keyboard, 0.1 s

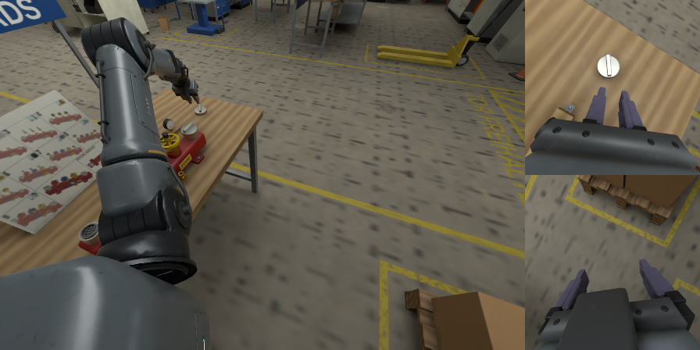R 239 747 -238, 46 88 13, 26 0 -96, 94. L -331 487 847, 1 86 50, 100 0 -1, 26. Base. Head 75 52. Camera 1434, 0 78 62, 100 0 0

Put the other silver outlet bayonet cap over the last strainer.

L> a2 f10 w19 i3 q3
